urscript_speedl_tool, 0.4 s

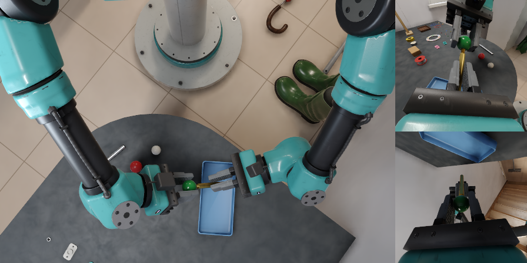R -24 796 -47, 83 56 3, -29 39 87, 30. L 40 822 -38, -95 14 -28, -24 27 93, 11. Camera 1759, 0 100 10, 100 0 0

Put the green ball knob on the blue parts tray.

speedl(in_tool([-0.001, -0.001, -0.001, 0.00, 0.01, -0.78]), a=5) # right
rq_move(199) # right
speedl(in_tool([0.000, 0.000, 0.000, 0.00, 0.00, 0.00]), a=5) # left
rq_move(255) # left
